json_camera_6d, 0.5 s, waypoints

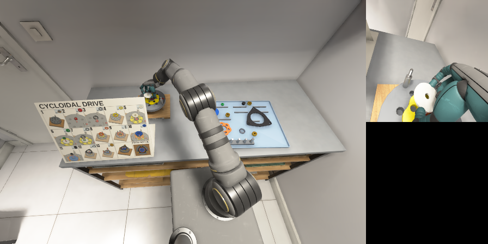R -188 -135 778, -20 77 61, -84 -46 30, 25, tips 12 14 90, 13 65 91, 5 38 53. Base. Head -6 57. Camera 689, 0 -55 -83
{"arm": {"position": [-0.188, -0.135, 0.778], "rotation": [-0.506, 0.454, -0.733, -0.839, -0.455, 0.298], "gripper": 0.025, "thumb": [0.012, 0.014, 0.090], "index": [0.013, 0.065, 0.091], "middle": [0.005, 0.038, 0.053]}, "base": [0.000, 0.000, 0.000], "head": [-0.103, 0.987]}

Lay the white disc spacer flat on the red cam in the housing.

{"arm": {"position": [-0.179, -0.147, 0.786], "rotation": [-0.530, 0.565, -0.632, -0.840, -0.452, 0.299], "gripper": 0.010, "thumb": [0.013, 0.019, 0.090], "index": [0.014, 0.059, 0.090], "middle": [0.005, 0.037, 0.054]}, "base": [0.000, 0.000, 0.000], "head": [-0.103, 0.987]}
